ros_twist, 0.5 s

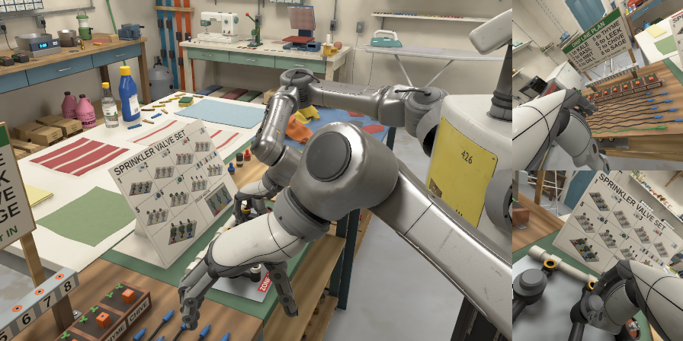R 540 -216 921, 0 0 -100, 83 -55 0, 25, tips 15 29 134, 26 70 135, 6 69 135, -11 46 60. L 560 334 1179, 0 0 -100, -100 0 0, 104, tips 9 10 133, 25 -112 135, 7 -113 135, -11 -113 131. Base. Camera 560 716 1567, -4 -89 -46, -100 4 1

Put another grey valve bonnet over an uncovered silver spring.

right_twist: {linear: {x: 0.000, y: 0.000, z: -0.012}, angular: {x: 0.00, y: 0.00, z: 0.00}}
right_gripper: {position: 0.010}
right_thumb: {thumb_x: -0.002, thumb_y: 0.000, thumb_z: 0.000}
right_index: {index_x: 0.000, index_y: 0.000, index_z: 0.000}
right_middle: {middle_x: 0.000, middle_y: 0.000, middle_z: 0.000}
right_ring: {ring_x: 0.000, ring_y: 0.000, ring_z: 0.000}
left_twist: {linear: {x: 0.000, y: 0.000, z: 0.000}, angular: {x: 0.00, y: 0.00, z: 0.00}}
left_gripper: {position: 0.104}
left_thumb: {thumb_x: 0.000, thumb_y: 0.000, thumb_z: 0.000}
left_index: {index_x: 0.000, index_y: 0.000, index_z: 0.000}
left_middle: {middle_x: 0.000, middle_y: 0.000, middle_z: 0.000}
left_ring: {ring_x: 0.000, ring_y: 0.000, ring_z: 0.000}
cmd_vel: {linear: {x: 0.000, y: 0.000}, angular: {z: 0.000}}
